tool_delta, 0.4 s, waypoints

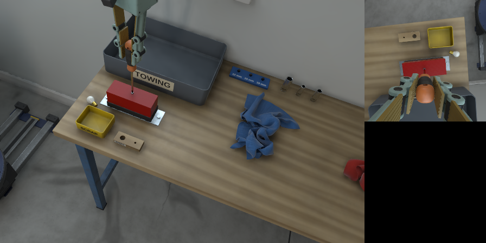R -75 570 623, 0 100 0, -82 0 57, 31. Camera 825, 10 81 57, 99 -12 0

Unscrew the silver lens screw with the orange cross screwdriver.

R502500502500500423491
